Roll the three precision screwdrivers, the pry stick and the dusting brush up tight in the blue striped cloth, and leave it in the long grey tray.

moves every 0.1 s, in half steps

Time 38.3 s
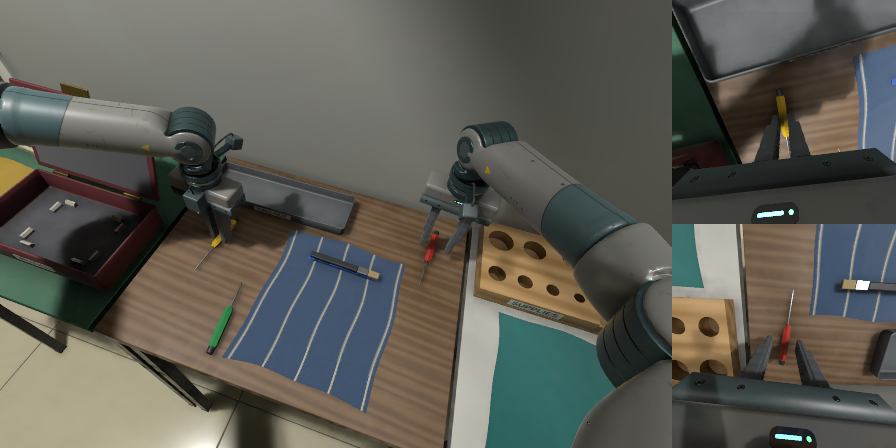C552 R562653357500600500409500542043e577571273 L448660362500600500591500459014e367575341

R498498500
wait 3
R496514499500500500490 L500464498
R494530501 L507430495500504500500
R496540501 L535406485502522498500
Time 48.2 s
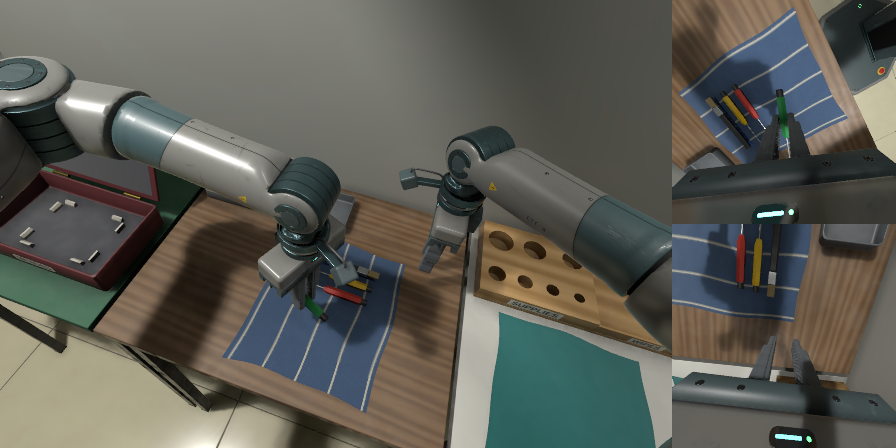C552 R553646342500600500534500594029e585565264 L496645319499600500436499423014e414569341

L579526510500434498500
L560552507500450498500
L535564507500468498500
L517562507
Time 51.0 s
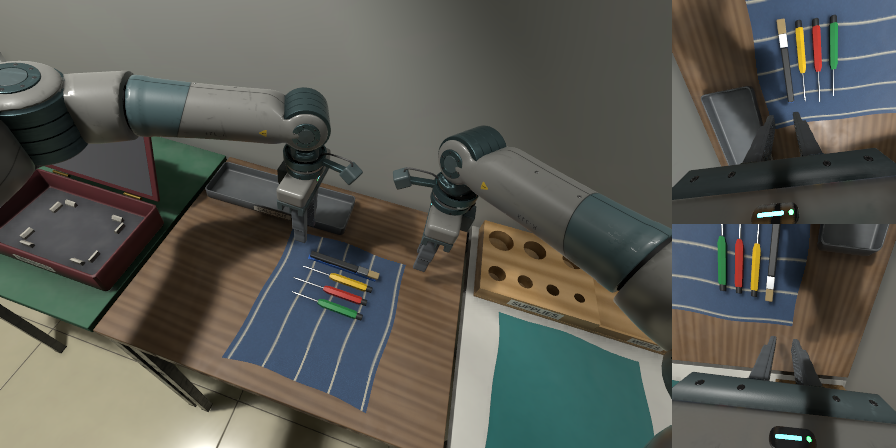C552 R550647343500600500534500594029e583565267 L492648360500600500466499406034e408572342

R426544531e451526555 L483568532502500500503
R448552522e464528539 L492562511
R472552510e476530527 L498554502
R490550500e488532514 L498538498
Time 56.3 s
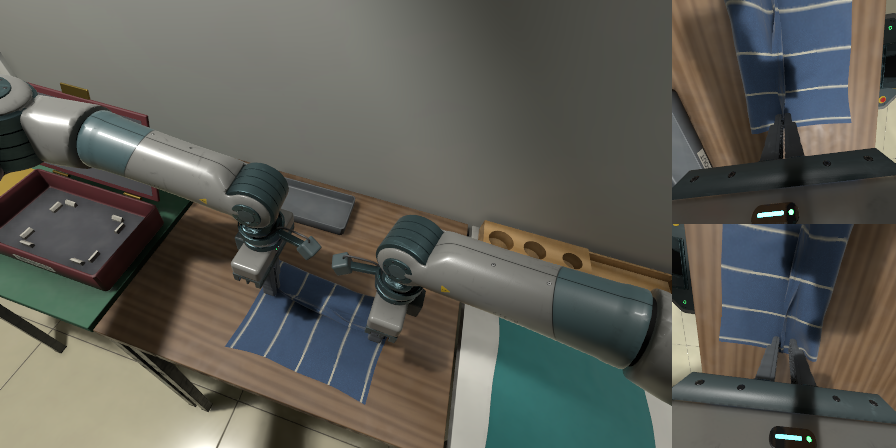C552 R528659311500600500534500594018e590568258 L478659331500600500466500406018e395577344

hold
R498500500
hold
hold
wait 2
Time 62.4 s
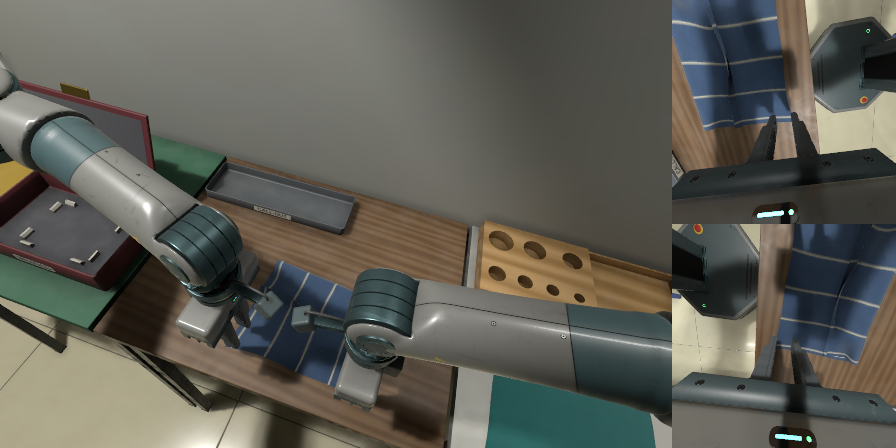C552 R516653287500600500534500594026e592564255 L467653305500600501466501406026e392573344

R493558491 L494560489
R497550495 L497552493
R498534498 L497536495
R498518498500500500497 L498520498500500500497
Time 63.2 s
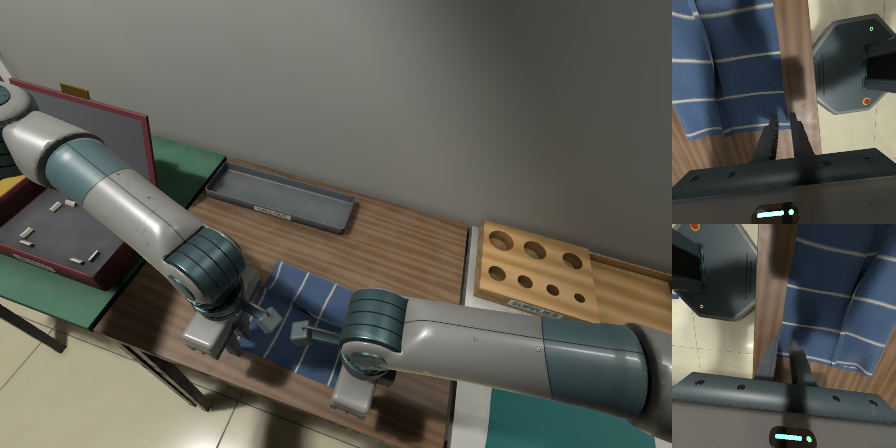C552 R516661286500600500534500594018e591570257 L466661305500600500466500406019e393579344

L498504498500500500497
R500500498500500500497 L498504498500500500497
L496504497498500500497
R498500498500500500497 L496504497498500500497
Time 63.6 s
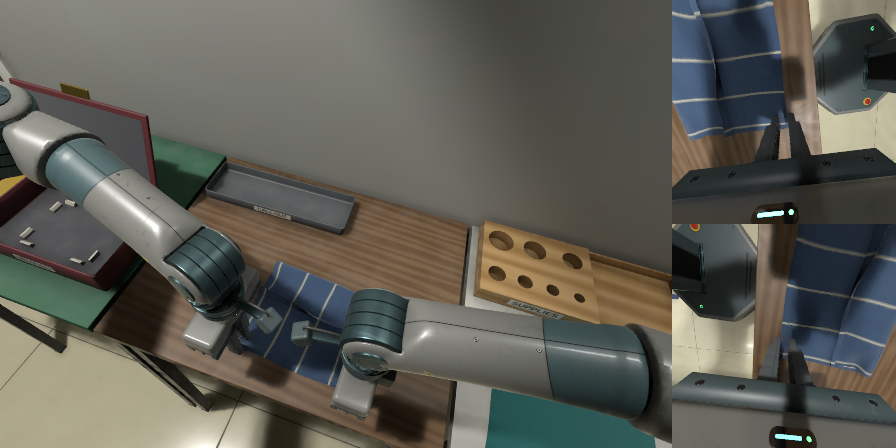C552 R516661286500600500534500594012e592570256 L466661305500600501466501406014e393579344

L497504495498500500497
R498502498500500500497
L497504495498500500497
R500500498500500500497
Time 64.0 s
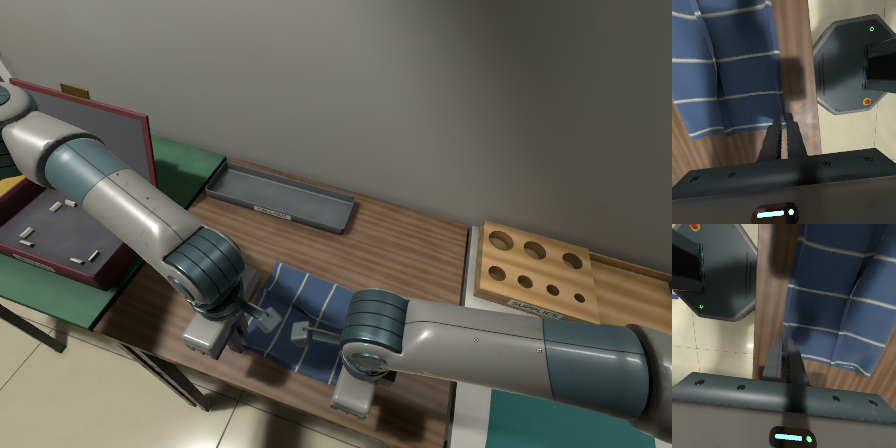C552 R516661286500600500534500594002e592570256 L466661304500600500466501406009e393579344

L498504498498500502497
hold
L498504498500500500497
hold
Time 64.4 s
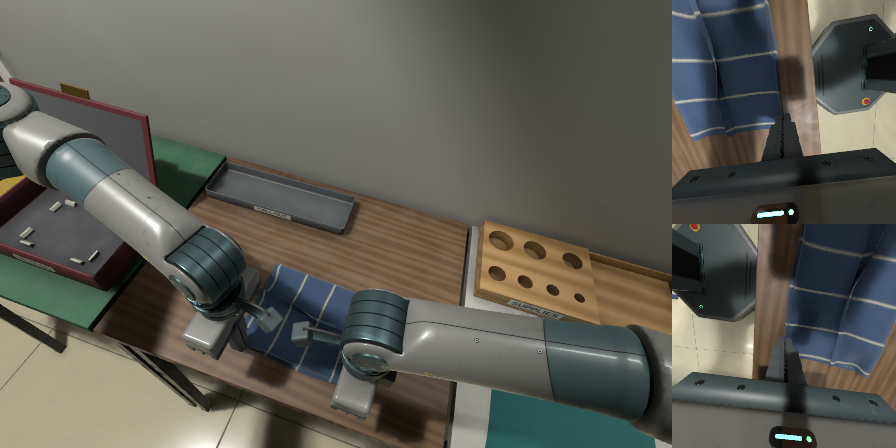C552 R516661286500600500534500594002e592570256 L466661304500600500466500406002e393579344

hold
hold
hold
R511476520 L507478521500500500507
R524448544 L517450545
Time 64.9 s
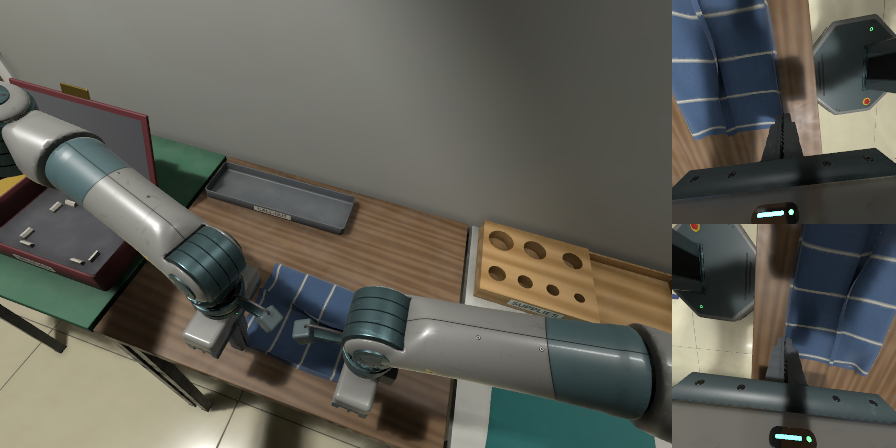C552 R517659288500600500534500594002e592570256 L467659306500600500466500406002e393579344

R536418568e502440488 L529420571
R542400581 L536400582
R545394586 L537392589e502432498
R545392588 L537392589e507432497
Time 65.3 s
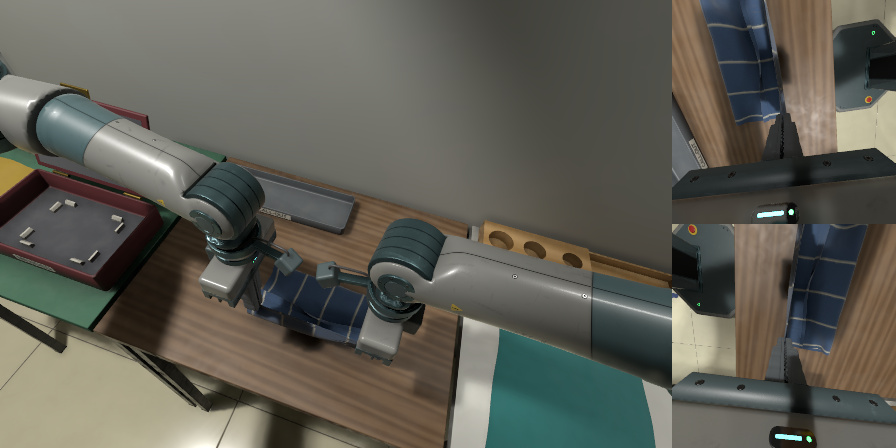C552 R523644301499600500534500594002e592560254 L473644319501600500466500406002e392570344

R540400583 L533400586e511440496
R536416580 L530416584e517452495
R537446589 L530444592
R541476601 L534476604
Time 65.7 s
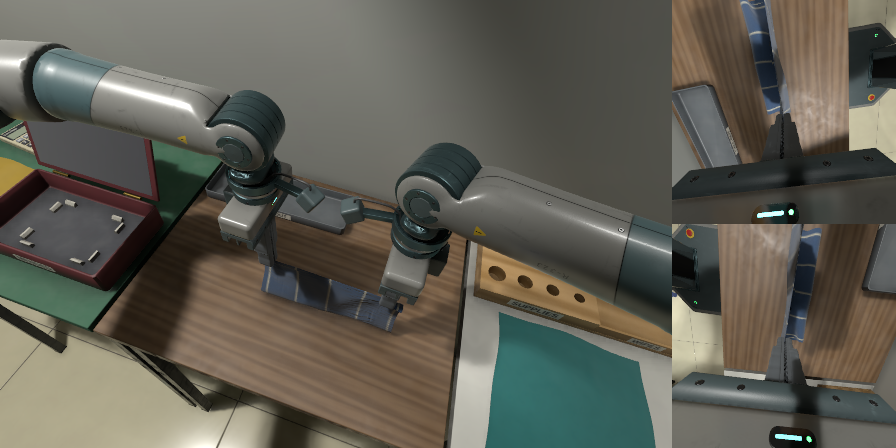C552 R529632315499600500534500594002e590553255 L479632333501600500466500406002e394561343

R543512612 L537510615
R543540614 L539540617
R539568599 L531568602
R531590578e470552548 L524588579
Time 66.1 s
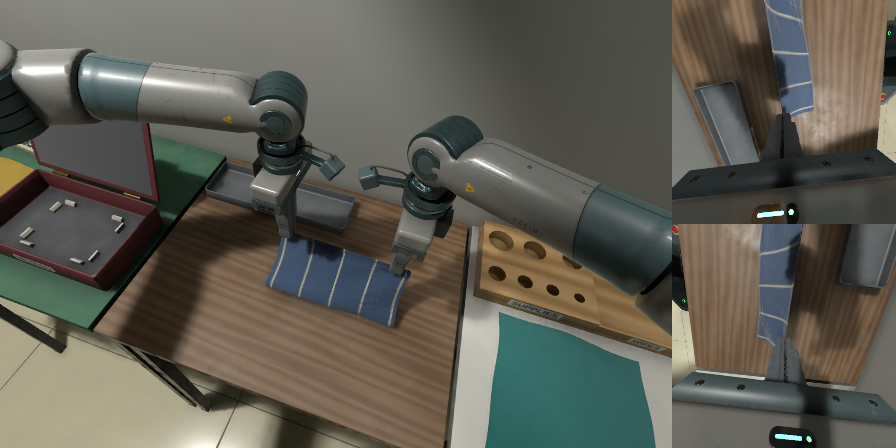C552 R536638333499600499534501594002e585558263 L485638351500600499466499406002e400565343

R521602550 L512602552
R512604526 L506604529502500500500
R505596507 L498596510
R501582496 L494580497
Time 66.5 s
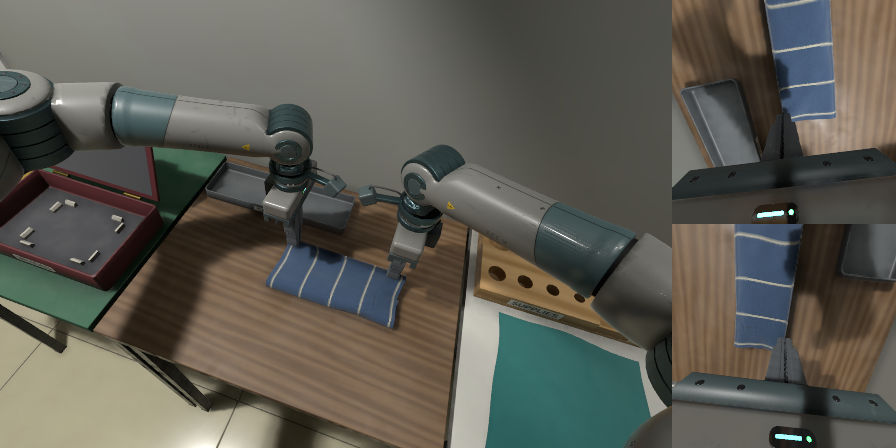C552 R537654338499600500534501594002e583566268 L487654356501600499466500406002e403575343

R499554492 L493552495
R499530492500500498516 L493528495502500502516
hold
hold
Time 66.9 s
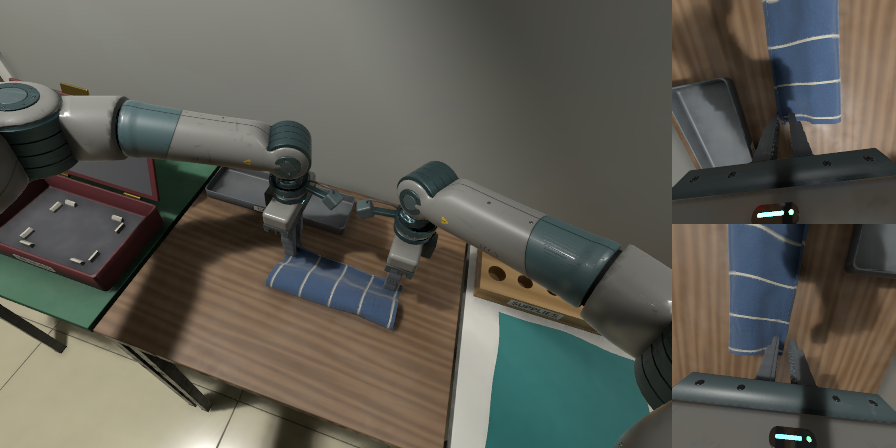C552 R538659337500600500534500594018e583570268 L486659356500600500466500406018e403578343

L498500498500500500500
hold
hold
R495472493500500500505 L497472491500500500505
R491446480500500500534 L493448481500500500534
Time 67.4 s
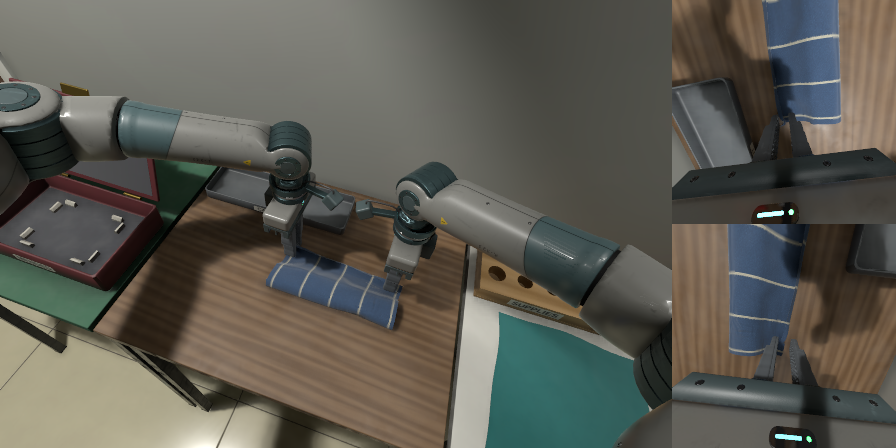C552 R537659337500600500534500594023e583570268 L486659355500600500466500406018e403578343

R481436451 L482438449
R470450420500500498518e526466466 L470450418500500500521e469468505
R465482410e523482469 L467480410e469486505
R468510418500500500500e520500475 L470510418e477504505
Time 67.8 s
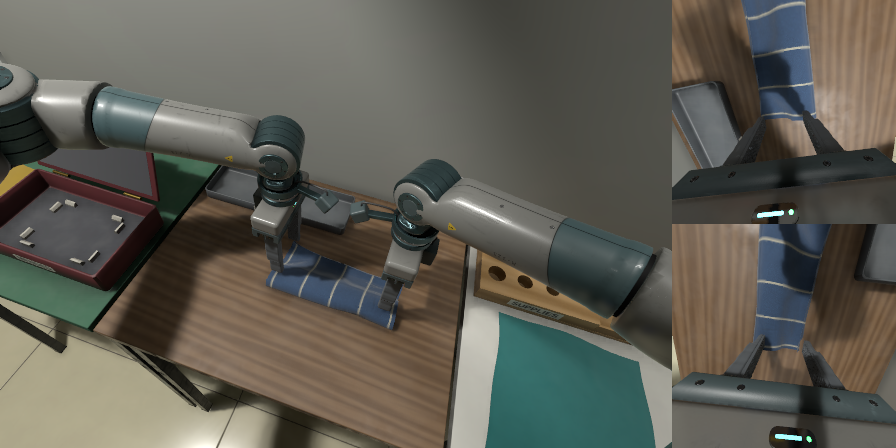C552 R534651327500600501534499594070e586564263 L483651345500600500466500406069e398573344

R478532446 L480534446e490520500
R488544472 L488544472
R494546489 L496546487
R497542495 L497542493
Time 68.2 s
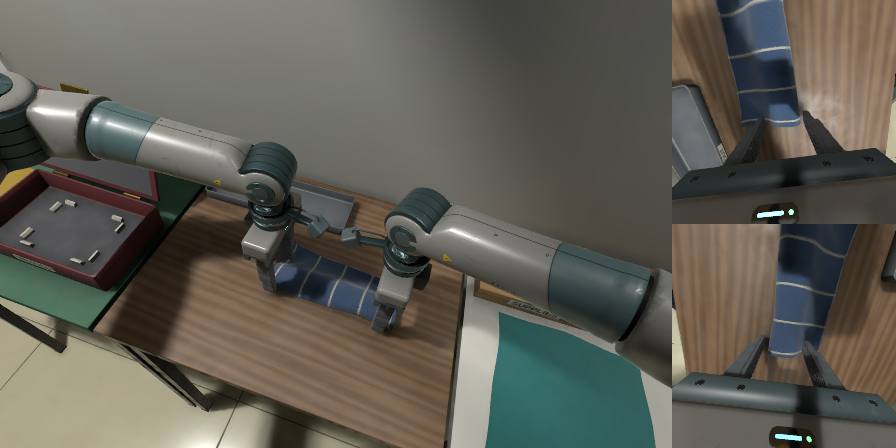C552 R531657321500600500534500594070e588567261 L481657339500600500466500406069e397576344

R497528495 L498528498
R498514498
L498504498
hold
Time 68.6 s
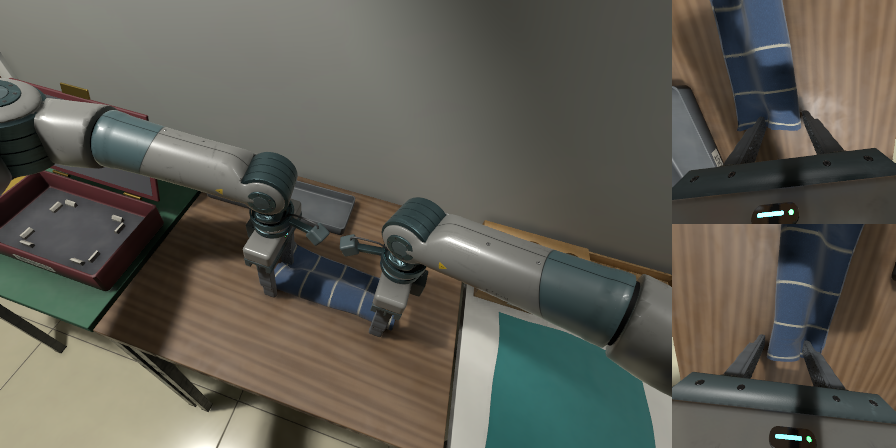C552 R531661320500600500534500594070e588569261 L481660339500600500466500406069e397578344

R498500498500500500497 L498500498500500500497
hold
R498500498500500500497 L498500498500500500497
hold
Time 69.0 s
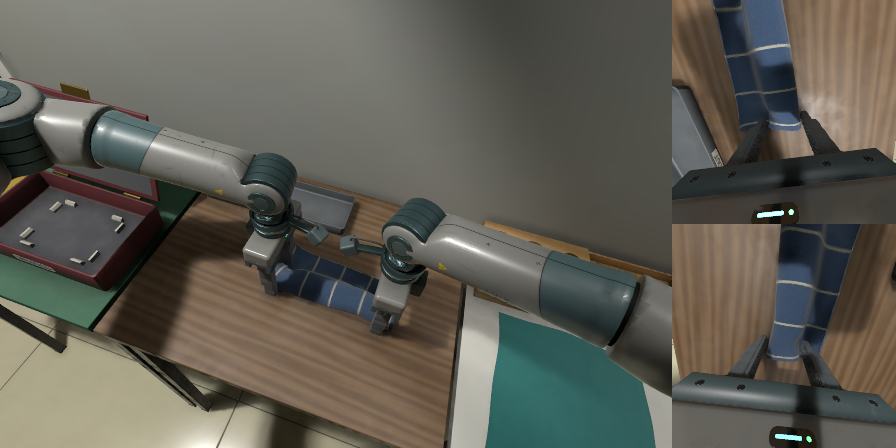C552 R531661320500600500534500594064e588569261 L481661339500600500466500406063e397578344

R498500498498500500497 L498500498500500500497
hold
R498500498500500500497 L498500500500500500497
R498500498500500500500
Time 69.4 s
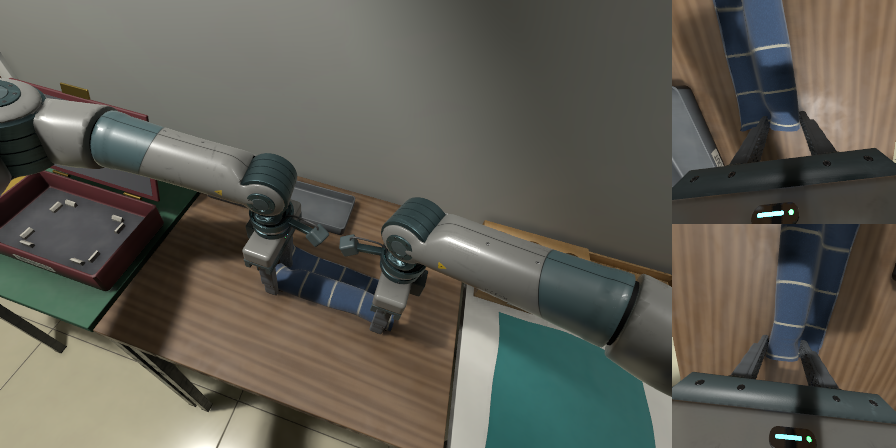C552 R531661320500600500534500594058e588569262 L481661338500600500466500406057e397578344

R500500498500500500497 L498500500500500500497
hold
R498500498500500500497 L498500498498500500497
hold
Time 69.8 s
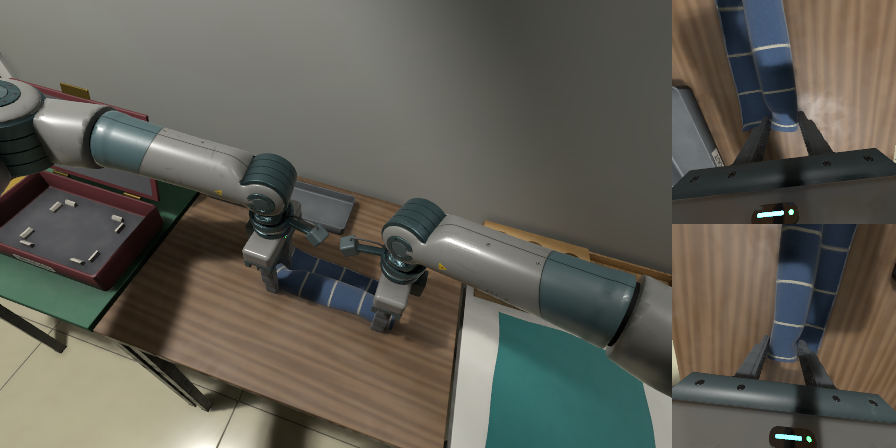C552 R531661320500600500534500594052e588569261 L481661339500600500466500406051e397578344

R498500498498500500497 L498500498500500500497
L498500498500500500500
R498500500498500500497 L498500498500500500497
hold
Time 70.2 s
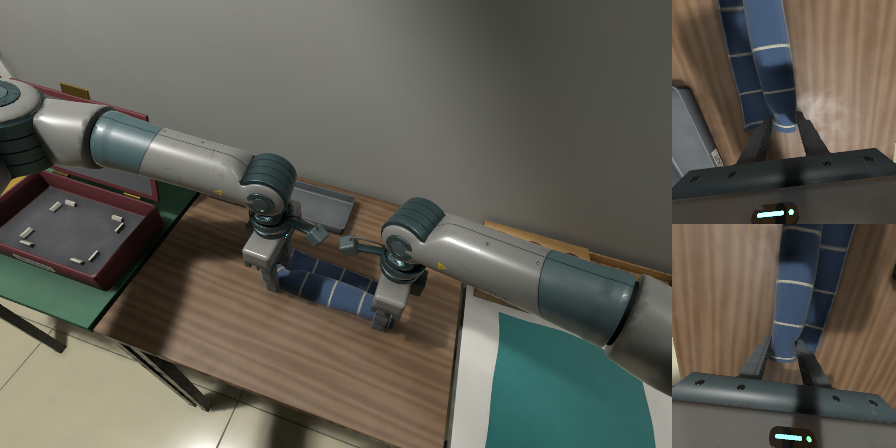C552 R531661320500600500534500594046e588569262 L481661338500600500466500406045e397578344

R498500498500500500497 L498500500500500500497
hold
R498500498500500500497 L498500500500500500497
hold
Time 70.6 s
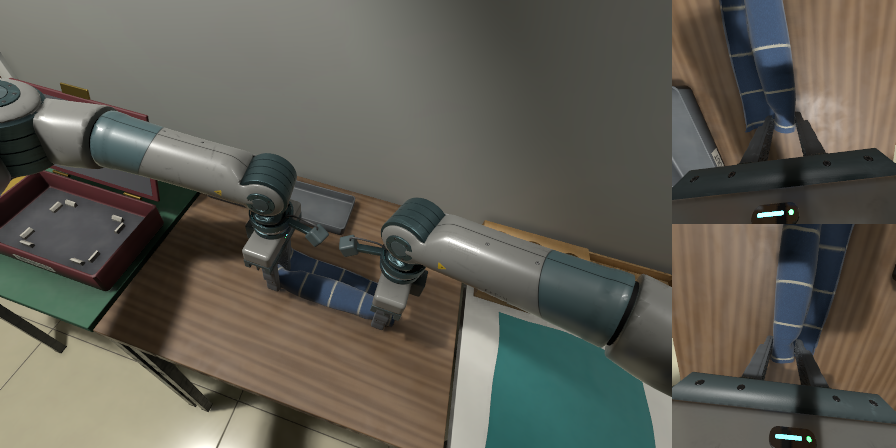C552 R531661320500600500534500594040e588569262 L481661338500600500466501406039e397578344

R498500500500500500497 L498500498498500500497
hold
R498500498500500500497 L498500498500500500497
hold
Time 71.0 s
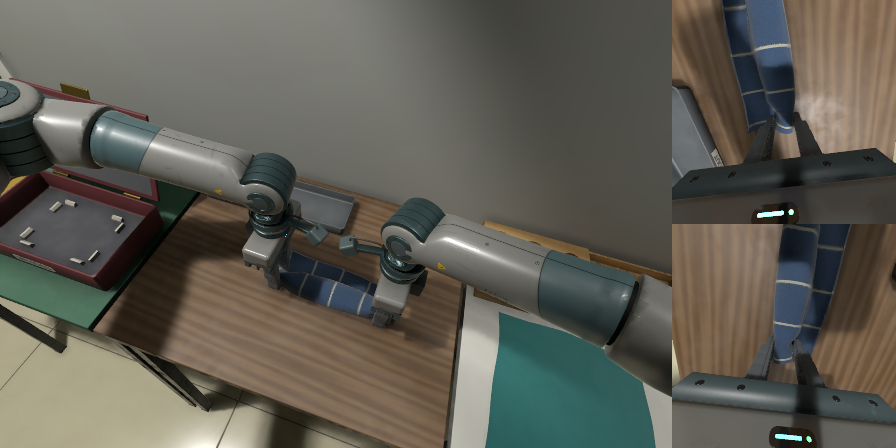C552 R531661320500600500534500594035e588569262 L481661338500600500466500406034e397578344

R498500498500500500497 L498500500500500500497
hold
R498500498500500500497 L498500500500500500497
hold
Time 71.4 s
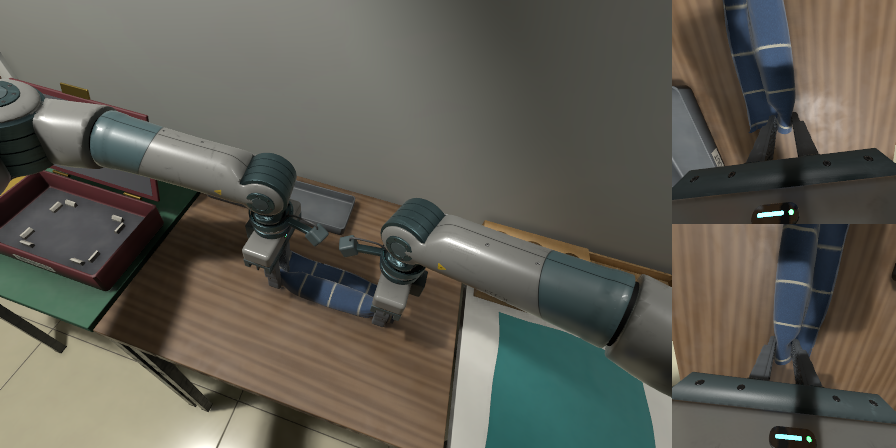C552 R531661320500600501534499594029e588569261 L481661339500600500466500406028e397578344

R498500498498500500497 L498500498500500500497
hold
R498500500500500500497 L498500498500500500497
hold
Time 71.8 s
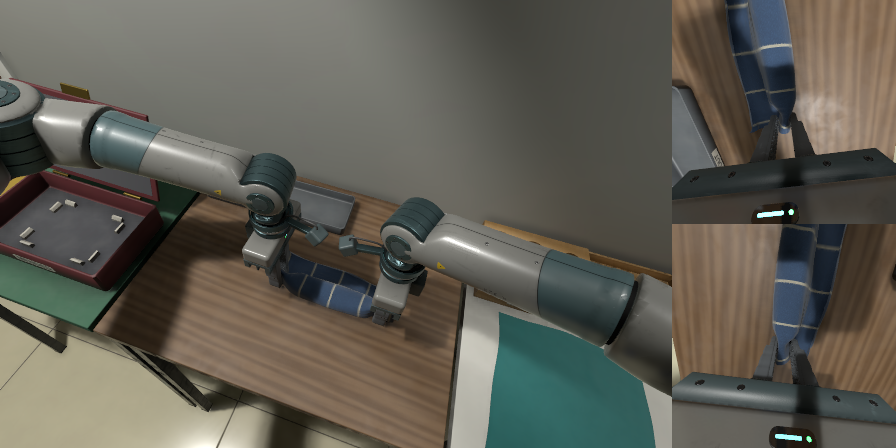C552 R531661320501600500534500594023e588569262 L481661339500600500466500406022e397578344

R498500498500500502497 L498500498500500500497
hold
R500500498500500500497 L498500500500500500497
hold
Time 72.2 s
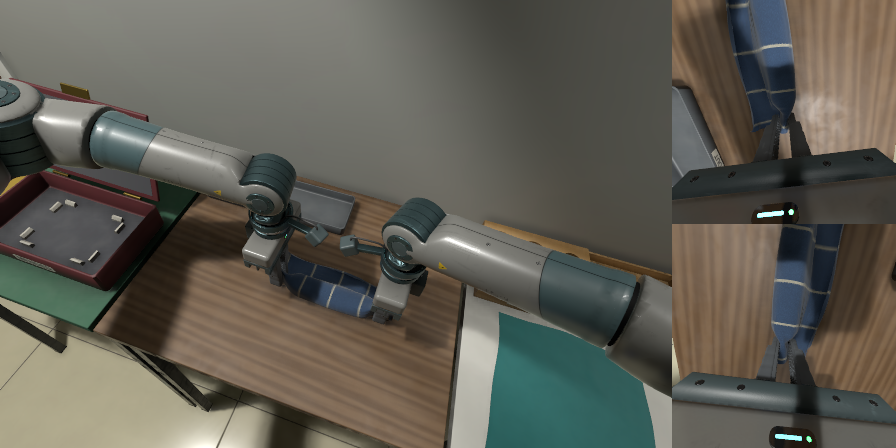C552 R531661320500600500534500594017e588569261 L481661338500600500466501406016e397578344

R498500498500500500497 L498500500500500500497
hold
R498500498498500500497 L498500498498500500497
hold
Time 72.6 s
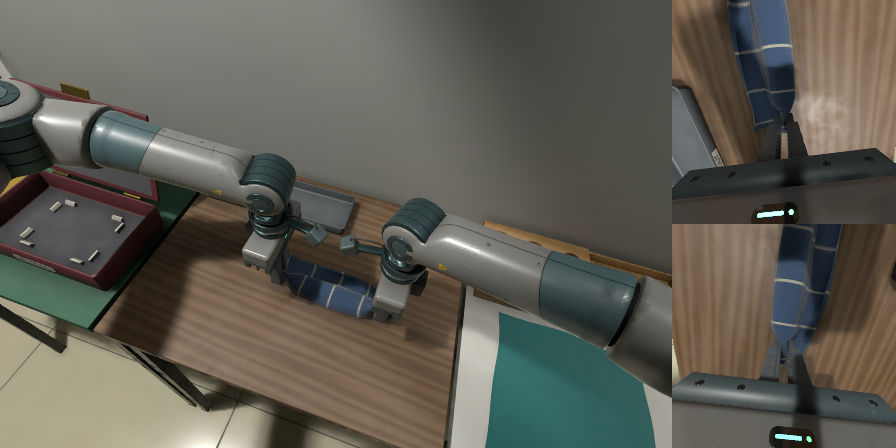C552 R531661320500600500534500594012e588569261 L481661339500600500466500406010e397578344

R498500498500500500497 L498500498500500500497
hold
R500500498500500500497 L498500500500500502497
hold
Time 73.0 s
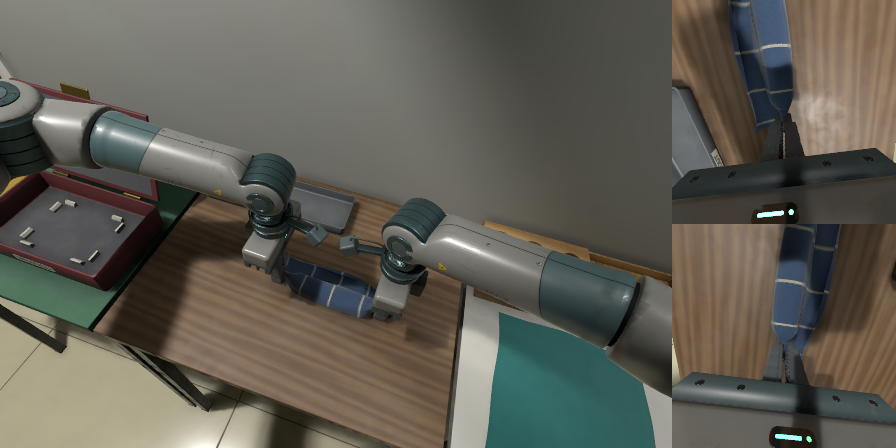C552 R531661320500600500534500594006e588569261 L481661338500600500466500406004e397578344

L498500500
L498500500500500500500
hold
L498500498500500500507
hold
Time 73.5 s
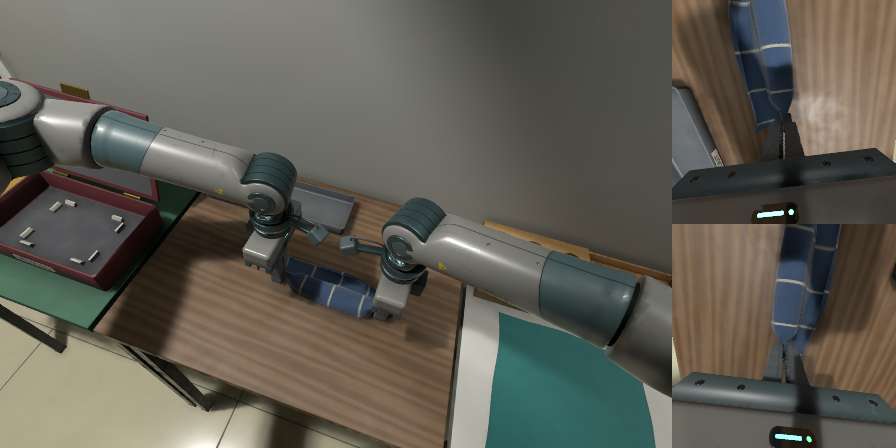C552 R531661320500600500534500594006e588569261 L481660338500600500466500406005e397578344

hold
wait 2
R500474500 L498476502
R499450504 L497452504
R494426513 L490428515
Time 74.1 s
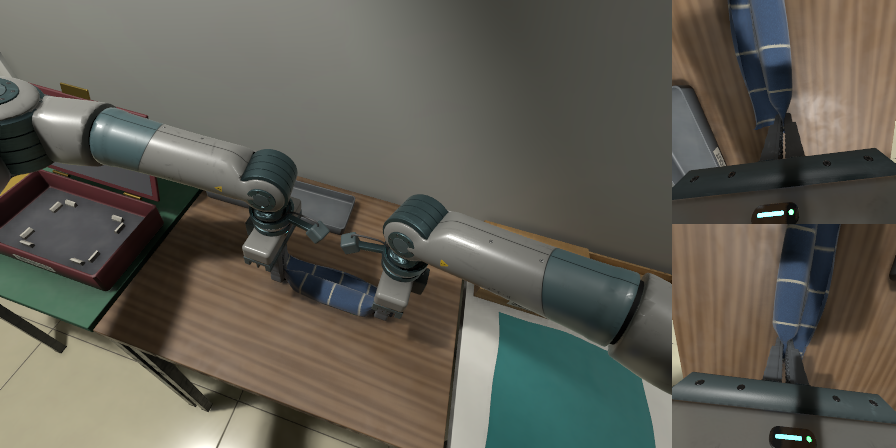C552 R531658321500600500534500594006e588568261 L481658339500600500466500406005e397577344

R482420526e481456519 L478420525
R460432548 L456432546500498500500
R438452571500498500500 L435452567500496500500
R421474589 L418474584
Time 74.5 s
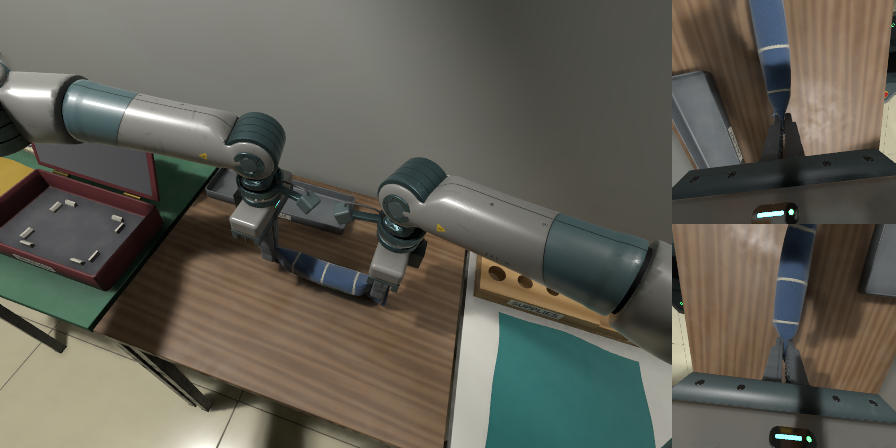C552 R527647327500600500534500594006e583562266 L475647345500600500467500406005e390571344

R412486600500496500500 L409486593500496500500
R407492601 L404494596
R409494601500496500500 L404496596502496500500e430496493
R417498603502496498500 L412498600
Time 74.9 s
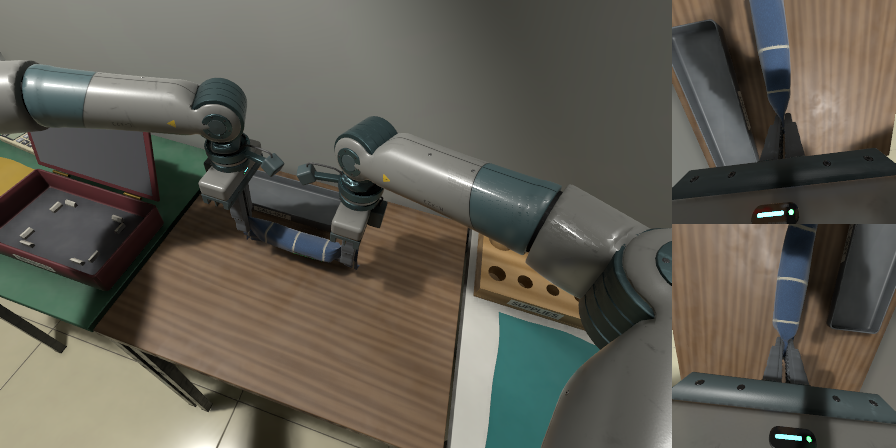C552 R512645344500600499532501595006e568563281 L460646361500600499468499405005e377570343

R427502604 L424500602502496500500
R447506605502498500500 L446504603
R470508605502498500500 L468508602
R497512601 L493512600
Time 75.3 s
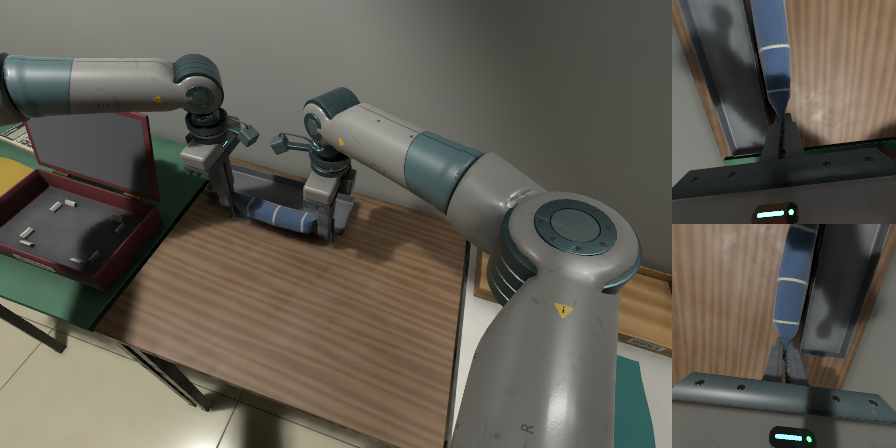C552 R502646361500600499531501595006e551566292 L450646378500600499470499405005e373571343

R514514595 L512514593
R523520585 L520520582
R525528571 L522526568
R522536554 L518532553
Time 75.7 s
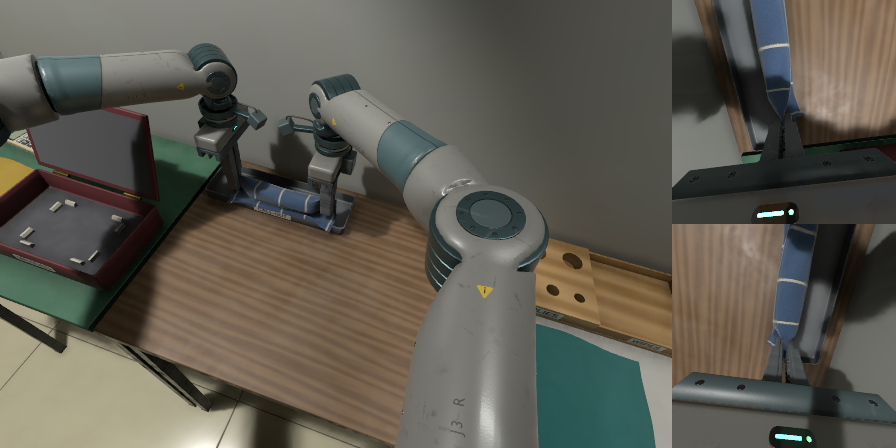C552 R504650376500600499530501595006e537571298 L452650392500600499470499405005e382574344

R518540539 L514538539
R516542529 L512538530
R513538522 L510536524
R508526513 L508526513
